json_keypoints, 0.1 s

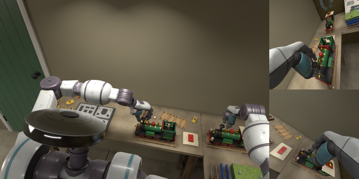R 601 -683 257, 0 -1 -100, 100 0 0, 16, tips 21 40 153, 34 76 155, 9 76 155. L 601 -178 181, 1 -1 -100, -64 77 -2, 36, tips 21 -30 154, 34 -86 155, 9 -86 155. Base. Camera -211 -284 1115, 75 15 -64, 21 -98 1
{"right": {"points": [601.6, -682.1, 376.6, 583.4, -682.7, 256.7, 619.2, -682.8, 256.6], "thumb": [21.3, 39.8, 153.3], "index": [34.2, 76.4, 154.9], "middle": [9.3, 75.7, 154.9]}, "left": {"points": [599.3, -175.9, 301.4, 582.9, -156.3, 180.9, 618.6, -199.0, 181.9], "thumb": [21.2, -30.0, 153.6], "index": [33.9, -85.9, 154.9], "middle": [9.3, -86.3, 154.9]}, "base": [0.0, 0.0, 0.000]}

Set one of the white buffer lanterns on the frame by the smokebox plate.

{"right": {"points": [601.4, -682.1, 376.8, 583.0, -682.7, 256.9, 619.3, -682.8, 256.8], "thumb": [21.4, 39.2, 153.3]}, "left": {"points": [609.0, -179.4, 326.4, 597.4, -164.2, 205.9, 625.5, -198.4, 207.0], "thumb": [21.1, -35.9, 153.5], "index": [33.9, -79.9, 154.9], "middle": [9.3, -81.2, 154.9]}}
